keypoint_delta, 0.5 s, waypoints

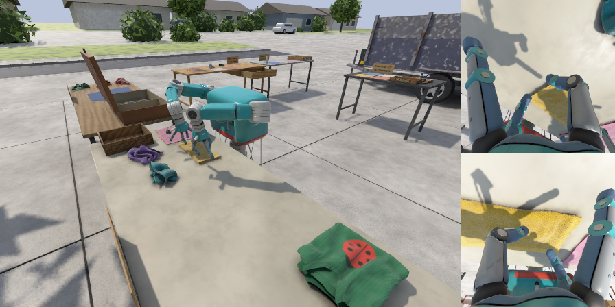R -269 567 1194, 17 97 16, 1 -17 99, 45, tips 0 -29 123, 96 0 108, 0 29 123, -96 0 109. L -140 525 968, 10 99 7, -81 12 -57, 37, tips 0 25 123, 94 0 110, 0 -25 123, -96 0 108. Base. Camera 640, 0 49 87, 100 1 0

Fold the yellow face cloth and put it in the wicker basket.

R575516500499495472436516458t500500500i499500501m500500500r500500500 L508498501492500493500501498t500500500i502500498m500499500r500500500 B500500500
